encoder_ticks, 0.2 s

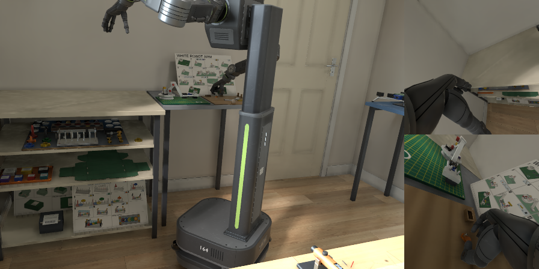R joints -29 51 8 87 75 -29 -36, 357 -491 819, 5 -6 -100, 98 21 3, 11, tips 14 23 91, 15 55 92, 5 37 62, -8 34 56, -18 32 50. L joints -61 74 80 131 80 -76 26, 380 403 1195, 0 0 -100, -100 0 0, 81, tips 13 10 103, 18 -89 104, 3 -90 105, -11 -90 102, -24 -88 86. Torso joints 846. Base. Camera -635 1472 1205, 46 -84 -29, -86 -50 6
1715,2633,2143,3038,2899,1718,1642,11,14,23,91,15,55,92,5,37,62,-8,34,56,-18,32,50,1355,2895,2963,3538,2962,1187,2348,81,13,10,103,18,-89,104,3,-90,105,-11,-90,102,-24,-88,86,846,0,0,2048

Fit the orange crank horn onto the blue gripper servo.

1686,2623,2170,3094,2805,1724,1732,10,14,22,91,15,55,92,5,37,62,-9,34,56,-18,33,50,1355,2894,2963,3538,2961,1187,2348,81,13,10,103,18,-89,104,3,-90,105,-11,-90,102,-24,-88,86,846,0,0,2048
